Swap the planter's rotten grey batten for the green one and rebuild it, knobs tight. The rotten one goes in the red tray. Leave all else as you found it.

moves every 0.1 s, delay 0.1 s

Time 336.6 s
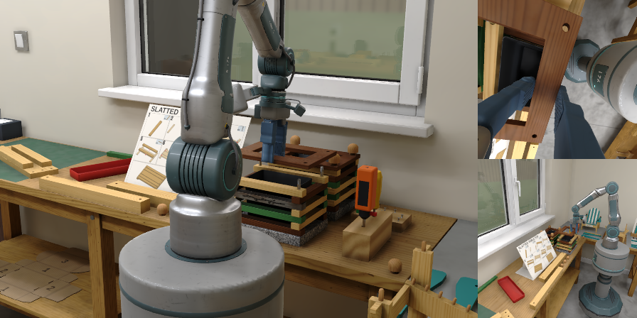C515 R523604635493599492446489417039e489488571

R553475494
R555478493
R557483493
R558490493
R558496493
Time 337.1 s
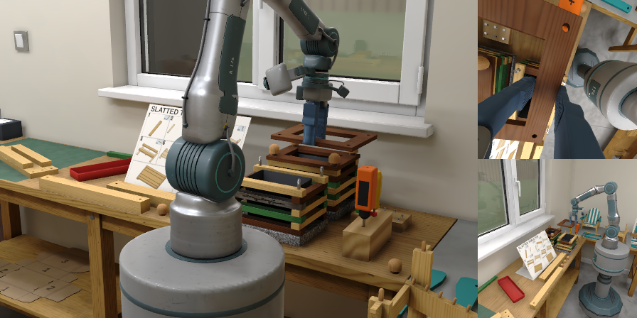C515 R548594632493599492446489417039e498490573

R559498493
R559499493
R559500493
R558503493
R558505493
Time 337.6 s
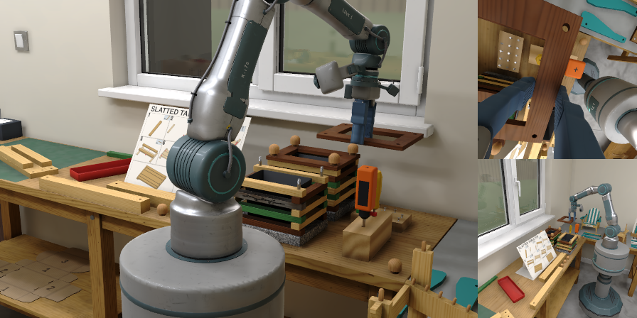C515 R581594628493599491446489417039e515496580

R558508493
R557510493
R556512493
R555515493
R550525494
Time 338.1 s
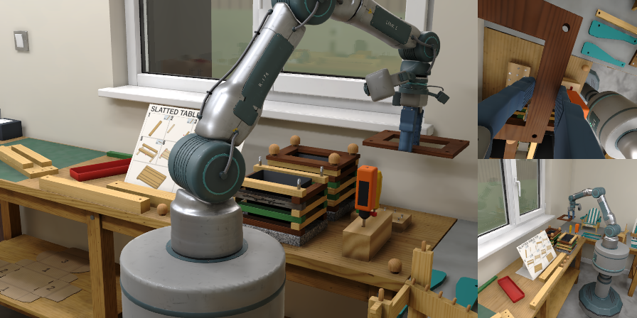C515 R608599624493599491446489417039e536509584

R542537496
R531547497
R523552497
R519555497
R518556498
